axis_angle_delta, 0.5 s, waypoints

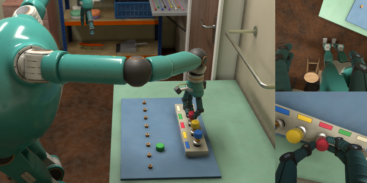R 605 -301 95, 0 0 -100, -8 100 0, 21, tips 0 -19 144, 12 19 145, -12 20 146. L 323 207 313, 0 0 -100, 0 -100 0, 126, tips 0 75 145, 12 -74 147, -12 -74 147. Base. Camera -6 -1393 880, 29 82 -49, 94 -33 0

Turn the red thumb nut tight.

right position: 0.1 0.0 0.0; rotation: -0.08 -0.06 -1.00 0.5; gripper: 3.1; thumb: 0.0 -0.5 0.0; index: 0.0 0.5 0.0; middle: 0.0 0.5 0.0
left position: 0.0 0.0 0.0
base: -0.1 0.0 0.0
